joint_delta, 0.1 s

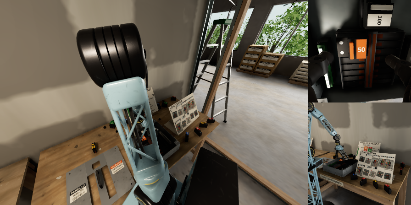R joints 3 11 -39 140 3 29 69, 350 -279 144, -4 -10 -99, -40 -91 10, 101, tips 0 -64 176, 30 113 167, 0 60 178, -30 119 162. Torso joints 525. Base. Camera -13 130 835, 44 -70 -56, -84 -53 0

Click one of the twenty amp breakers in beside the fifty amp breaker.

R531478451480482547523503t500498500i500507495m500502500r500505495 B500500500
